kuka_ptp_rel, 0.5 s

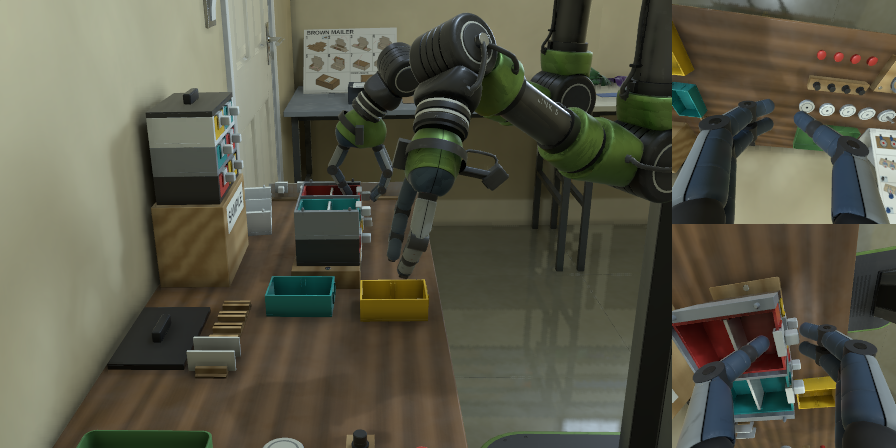R joints -24 -3 113 -20 -74 -154, 476 -88 131, 2 -4 -100, -100 5 -2, 32, tips 0 -25 145, 12 25 147, -12 24 146. L joints 26 -5 130 -30 -93 -119, 412 423 216, 25 0 -97, -2 100 -1, 21, tips 0 20 145, 12 -19 147, -12 -19 147. Torso joints 667. Base. Camera 440 1188 542, 6 -94 -35, -100 -6 -3

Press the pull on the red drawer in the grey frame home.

R: PTP_REL {A1 -0.04, A2 0.17, A3 0.89, A4 0.08, A5 -1.00, A6 -0.34}
R: GRIP(33.1)
L: GRIP(21.7)
